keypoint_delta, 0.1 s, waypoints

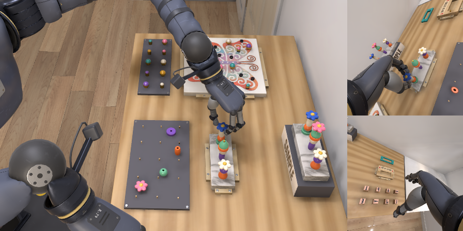R -78 647 299, 0 100 0, 91 0 -41, 96, tips 15 -12 123, 21 106 124, 4 106 125, -13 107 122, -28 104 102. L 130 805 717, 0 100 1, -79 -1 61, 24, tips 15 -27 124, 24 -65 125, 7 -66 125, -9 -41 57, -22 -41 51. Camera 890, 0 73 68, 100 0 0

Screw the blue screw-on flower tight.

R501500500 L502500500517500498483500503t500496499i500502499m500502499r500500501l500500500
